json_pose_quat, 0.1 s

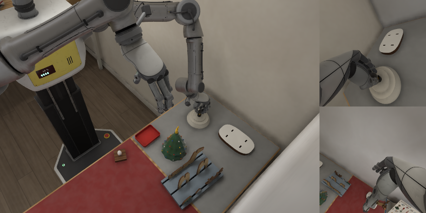R 611 105 650, 0 0 -100, 100 0 0, 104, tips 9 -10 133, 25 112 135, 7 113 135, -11 113 131. L 513 542 83, 0 0 -100, -59 -81 0, 13, tips 16 -37 134, 25 -66 135, 7 -67 135, -11 -61 132. Base. Camera 928 -168 1111, -45 43 -78, 67 74 2
{"right": {"position": [0.611, 0.105, 0.650], "rotation": [0.000, 0.707, 0.707, -0.001], "gripper": 0.104, "thumb": [0.009, -0.010, 0.133], "index": [0.025, 0.112, 0.135], "middle": [0.007, 0.113, 0.135], "ring": [-0.011, 0.113, 0.131]}, "left": {"position": [0.513, 0.542, 0.083], "rotation": [0.000, 0.951, -0.308, -0.001], "gripper": 0.013, "thumb": [0.016, -0.037, 0.134], "index": [0.025, -0.066, 0.135], "middle": [0.007, -0.067, 0.135], "ring": [-0.011, -0.061, 0.132]}, "base": [0.000, 0.000, 0.000]}

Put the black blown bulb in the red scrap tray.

{"left": {"position": [0.513, 0.543, 0.084], "rotation": [0.001, 0.958, -0.287, -0.001], "gripper": 0.000, "thumb": [0.017, -0.055, 0.127], "index": [0.023, -0.054, 0.131], "middle": [0.006, -0.061, 0.133]}}
